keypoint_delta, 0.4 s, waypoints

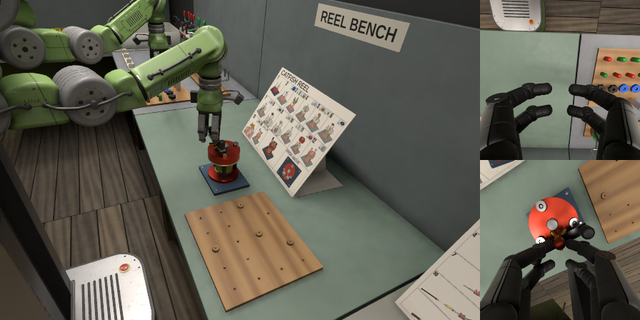R -64 426 724, 0 100 0, -5 0 -100, 17, tips 18 -17 146, 18 17 147, -18 16 146, -18 -16 146. L -297 384 1140, 0 100 0, -43 0 90, 22, tips 18 19 130, 18 -19 131, -18 -19 131, -18 19 131. Base. Camera 588, 3 57 82, 100 -6 0

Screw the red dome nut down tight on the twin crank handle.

R502500507508500480493500520t500527485i500464479m500464479r500535480 L500500500502500496498500504t500500500i500500500m500500500r500500500 B500500500
